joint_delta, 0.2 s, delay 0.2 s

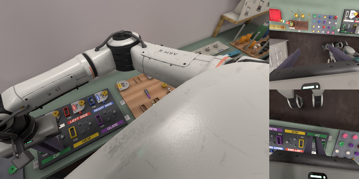R joints 77 1 -91 87 -103 88 -81, 391 72 33, 1 0 -100, 22 98 0, 14. L joints -1 120 14 105 122 -94 20, 357 421 304, 0 0 -100, 0 -100 0, 128. Torso joints 359. Base. Head -42 52. Camera 126 -50 511, 46 -41 -79, -67 -74 0

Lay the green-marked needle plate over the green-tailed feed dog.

R527582530589530532560540 L500500500500500500500500 B500500500
